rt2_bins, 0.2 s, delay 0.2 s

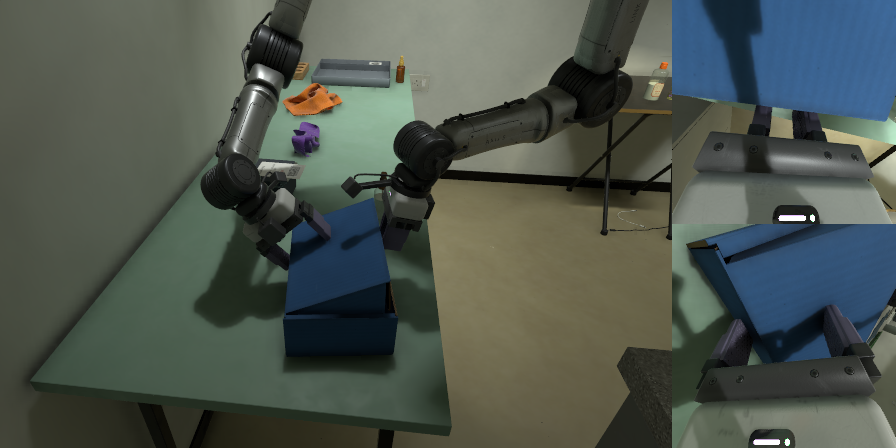R 341 -68 891, -46 48 -75, -52 54 66, 89. L 232 44 907, 15 -16 -98, -72 -70 0, 26. Base. Camera 766 390 1355, -62 -55 -56, -67 74 1

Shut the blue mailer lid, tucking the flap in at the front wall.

0 127 129 124 124 124 128 16 119 136 132 128 128 128 183 128 128 128
